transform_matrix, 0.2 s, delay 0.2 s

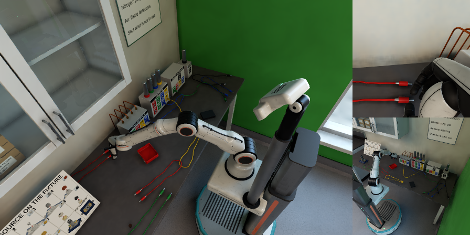R 839 286 870, 21 29 -93, 81 -59 0, 9, tips 24 45 154, 25 88 156, 9 61 106, -14 57 94, -30 55 85. Base. Camera -8 682 2049, 39 -55 -73, -85 -51 -7
matrix: 0.551 0.807 0.211 0.839 0.752 -0.590 0.293 0.286 0.362 -0.003 -0.932 0.870; gripper: 0.009; thumb: 0.024 0.045 0.154; index: 0.025 0.088 0.156; middle: 0.009 0.061 0.106; ring: -0.014 0.057 0.094; little: -0.030 0.055 0.085
base: 0.000 0.000 0.000

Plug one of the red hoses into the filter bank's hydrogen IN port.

matrix: 0.540 0.815 0.208 0.857 0.758 -0.579 0.301 0.298 0.366 -0.005 -0.931 0.840; gripper: 0.008; little: -0.030 0.056 0.085
